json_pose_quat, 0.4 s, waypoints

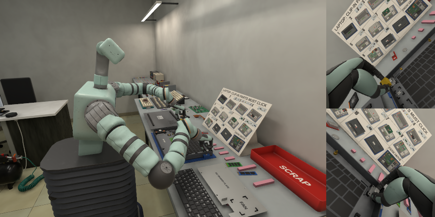R 568 -186 31, 19 2 -98, 98 -1 19, 3, tips 14 29 104, 13 50 105, 6 38 53. L 527 112 95, 3 -1 -100, -100 -1 -3, 5, tips 13 -28 104, 13 -53 105, 5 -38 53. Base. Camera 172 -907 534, 22 92 -32, 97 -24 -3
{"right": {"position": [0.568, -0.186, 0.031], "rotation": [0.059, 0.709, 0.699, 0.074], "gripper": 0.003, "thumb": [0.014, 0.029, 0.104], "index": [0.013, 0.050, 0.105], "middle": [0.006, 0.038, 0.053]}, "left": {"position": [0.527, 0.112, 0.095], "rotation": [0.007, -0.709, 0.705, -0.011], "gripper": 0.005, "thumb": [0.013, -0.028, 0.104], "index": [0.013, -0.053, 0.105], "middle": [0.005, -0.038, 0.053]}, "base": [0.000, 0.000, 0.000]}

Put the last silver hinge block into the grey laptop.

{"right": {"position": [0.569, -0.186, 0.031], "gripper": 0.006, "thumb": [0.014, 0.027, 0.104], "index": [0.013, 0.052, 0.105], "middle": [0.006, 0.037, 0.053]}, "left": {"position": [0.527, 0.112, 0.096], "gripper": 0.000, "thumb": [0.014, -0.040, 0.100], "index": [0.015, -0.042, 0.101]}}
